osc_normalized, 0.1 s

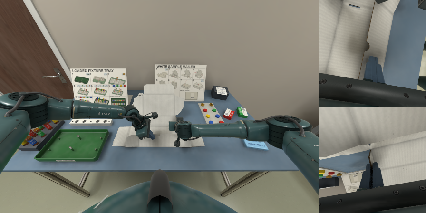R 545 -105 65, 75 -1 -66, 1 100 -1, 3. L 460 40 46, 1 -43 -90, -100 1 -1, 0. Base. Head 0 40. Camera 112 0 563, 77 0 -64, 0 -100 0

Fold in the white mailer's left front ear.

[-0.036, 0.000, -0.041, 0.000, 0.093, -0.001, 0.98, 0.000, 0.000, 0.000, 0.000, 0.000, 0.000, 1.00, 0.000, 0.000, 0.000, 0.000, 0.000]
